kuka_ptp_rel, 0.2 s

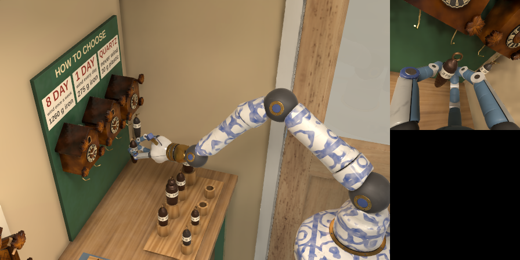R joints 23 55 22 89 14 -41 65, 813 -132 221, 94 -25 -23, -26 -97 -2, 13, tips 0 -33 146, 5 1 147, -5 2 147. Torso joints 579. Base. Camera 257 977 1161, 24 -78 -58, -95 -30 0

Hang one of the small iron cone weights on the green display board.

PTP_REL {A1 -1.54, A2 2.10, A3 -0.63, A4 -4.71, A5 2.09, A6 2.00, A7 -1.70}
GRIP(28.8)
